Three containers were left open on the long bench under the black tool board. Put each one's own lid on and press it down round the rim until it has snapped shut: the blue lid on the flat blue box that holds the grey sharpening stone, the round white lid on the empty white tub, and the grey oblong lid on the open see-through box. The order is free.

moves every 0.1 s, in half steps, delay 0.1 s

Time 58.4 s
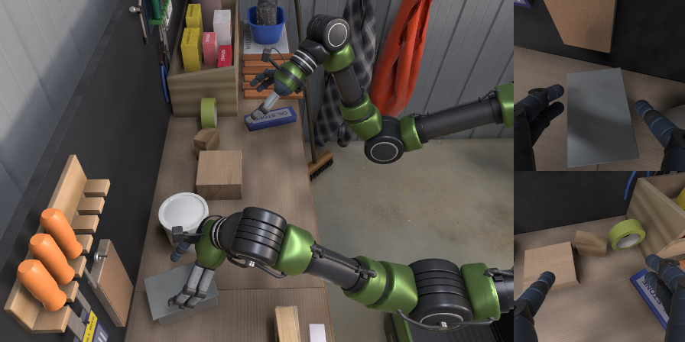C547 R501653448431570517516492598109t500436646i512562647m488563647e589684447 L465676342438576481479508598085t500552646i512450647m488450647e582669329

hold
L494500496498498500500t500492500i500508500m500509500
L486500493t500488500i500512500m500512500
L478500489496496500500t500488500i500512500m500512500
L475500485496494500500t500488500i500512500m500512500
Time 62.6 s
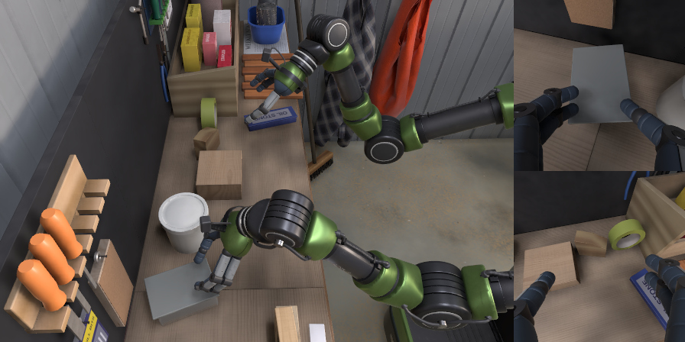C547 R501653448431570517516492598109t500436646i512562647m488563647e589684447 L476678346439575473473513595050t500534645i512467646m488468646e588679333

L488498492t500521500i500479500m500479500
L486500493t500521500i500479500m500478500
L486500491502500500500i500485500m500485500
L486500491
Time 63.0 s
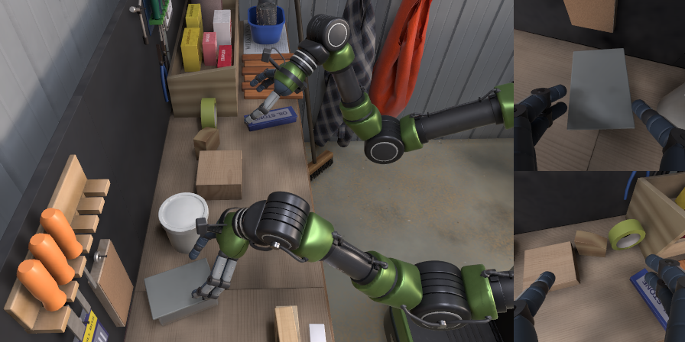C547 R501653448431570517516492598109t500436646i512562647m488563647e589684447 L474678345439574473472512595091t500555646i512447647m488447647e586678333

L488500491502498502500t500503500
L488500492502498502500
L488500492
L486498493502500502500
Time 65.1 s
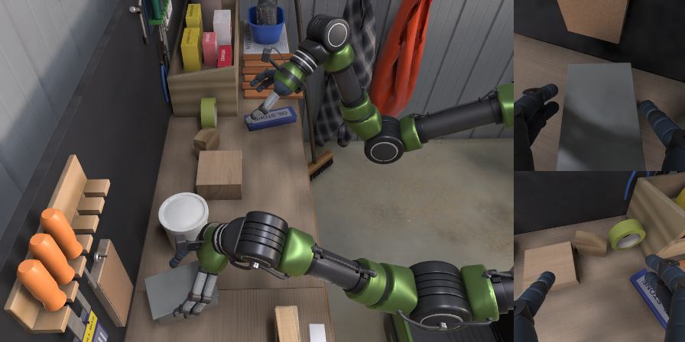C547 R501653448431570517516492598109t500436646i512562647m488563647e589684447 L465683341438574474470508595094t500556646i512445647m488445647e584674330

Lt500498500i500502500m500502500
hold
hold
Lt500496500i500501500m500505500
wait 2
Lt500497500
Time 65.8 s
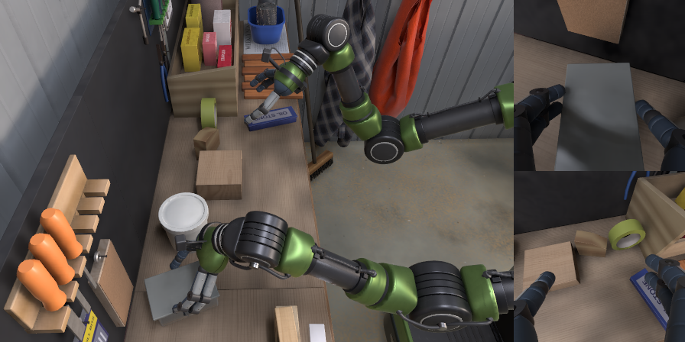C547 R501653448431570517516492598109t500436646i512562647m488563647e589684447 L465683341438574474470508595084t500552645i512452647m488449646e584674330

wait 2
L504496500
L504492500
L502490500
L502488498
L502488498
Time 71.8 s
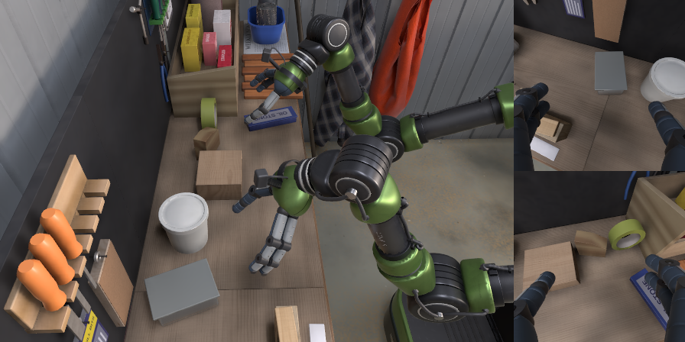C547 R501653448431570517516492598109t500436646i512562647m488563647e589684447 L500648347438574474470508595121t500570645i512432647m488432646e586677336

done
